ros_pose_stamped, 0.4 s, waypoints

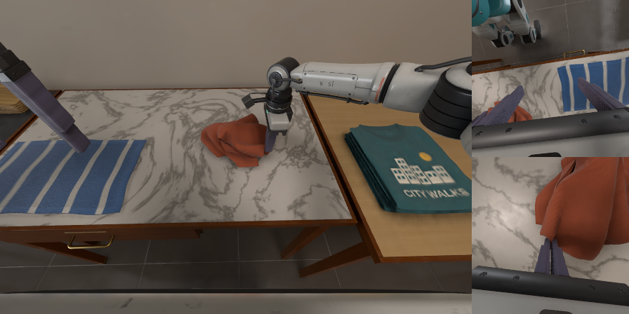R 561 -113 210, 0 0 -100, 100 2 0, 4. L 337 314 474, -1 -1 -100, -1 100 -1, 128. Base. Head 0 52. Camera 145 0 683, 62 0 -79, 0 -100 0
right_pose: {position: {x: 0.5606, y: -0.1134, z: 0.2099}, orientation: {x: -0.699, y: -0.715, z: 0.002, w: 0.001}}
right_gripper: {position: 0.0037}
left_pose: {position: {x: 0.3368, y: 0.3141, z: 0.4742}, orientation: {x: 0.007, y: -1.000, z: 0.006, w: 0.005}}
left_gripper: {position: 0.1276}
base: {forward: 0.0000, left: 0.0000, turn_left: 0.000}
head: {pan: 0.000, tilt: 0.906}

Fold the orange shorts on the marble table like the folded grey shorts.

right_pose: {position: {x: 0.5618, y: -0.1267, z: 0.2536}, orientation: {x: -0.699, y: -0.715, z: 0.004, w: 0.001}}
right_gripper: {position: 0.0014}
left_pose: {position: {x: 0.3368, y: 0.3142, z: 0.4740}, orientation: {x: 0.007, y: -1.000, z: 0.006, w: 0.004}}
head: {pan: 0.000, tilt: 0.903}
